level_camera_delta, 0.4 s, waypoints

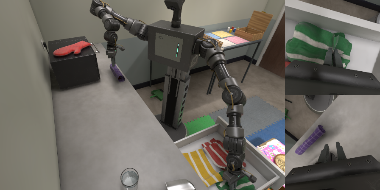R -220 627 1163, 0 100 0, -5 0 -100, 24. L 485 950 393, 13 95 -28, -90 0 -43, 6. Camera 1739, 0 63 78, 100 0 0

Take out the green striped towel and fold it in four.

R500500499 L505501501500500499497
